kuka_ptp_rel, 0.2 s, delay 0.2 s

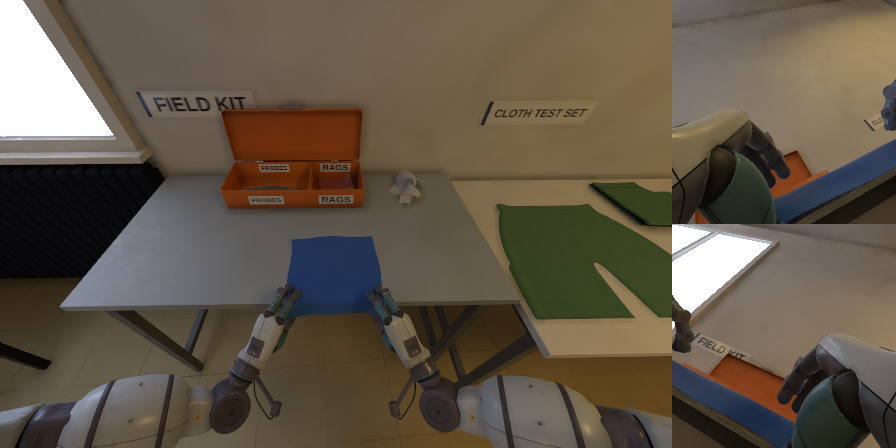R joints 46 57 -87 116 -98 -63 132, 509 -105 817, 84 41 -36, 32 17 93, 52, tips 22 21 154, 30 93 155, 6 93 155. L joints 48 57 -90 116 -97 -67 132, 509 117 819, 86 -38 -35, -32 14 -94, 55, tips 22 -20 153, 30 -95 155, 6 -95 155. Torso joints 481. Base. Head 0 45. Camera 196 0 1447, 71 0 -71, 0 -100 0

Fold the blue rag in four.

R: PTP_REL {A1 -0.09, A2 0.46, A3 0.07, A4 0.98, A5 1.18, A6 0.73, A7 -1.02}
R: GRIP(37.0)
R: SET_thumb({thumb_x 0.0, thumb_y 4.3, thumb_z 0.0})
R: SET_index({index_x 0.0, index_y -3.2, index_z 0.0})
R: SET_middle({middle_x 0.0, middle_y -2.5, middle_z 0.0})
L: PTP_REL {A1 -0.14, A2 0.53, A3 0.04, A4 1.05, A5 0.93, A6 0.59, A7 -1.02}
L: GRIP(40.4)
L: SET_thumb({thumb_x 0.0, thumb_y -1.3, thumb_z 0.0})
L: SET_index({index_x 0.0, index_y 3.8, index_z 0.0})
L: SET_middle({middle_x 0.0, middle_y 3.2, middle_z 0.0})
